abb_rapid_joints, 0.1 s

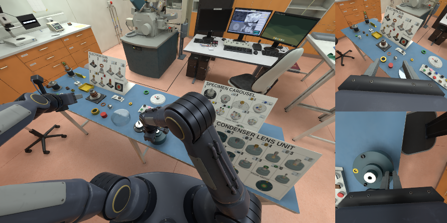R joints -59 60 -17 92 2 44 -35, 363 132 67, 0 -1 -100, -99 14 0, 9. L joints -8 -13 -44 111 -2 15 151, 413 525 331, 77 28 -58, 35 -94 0, 66. Torso joints 570. Base. Camera 48 11 729, 63 7 -77, 11 -99 0
T_ROB_R: MoveAbsJ [-59.0,60.1,-17.5,92.5,2.2,44.0,-35.5], vmax, fine, tool0;
T_ROB_R: g_MoveTo 8.6;
T_ROB_L: MoveAbsJ [-8.1,-12.9,-44.0,111.2,-1.6,14.6,150.7], vmax, fine, tool0;
T_ROB_L: g_MoveTo 65.8;
Set_torso [570.4];
Set_base [0.0,0.0,0.0];

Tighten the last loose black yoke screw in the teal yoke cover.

T_ROB_R: MoveAbsJ [-58.9,60.1,-17.5,92.4,2.2,44.1,-35.5], vmax, fine, tool0;
T_ROB_R: g_MoveTo 23.6;
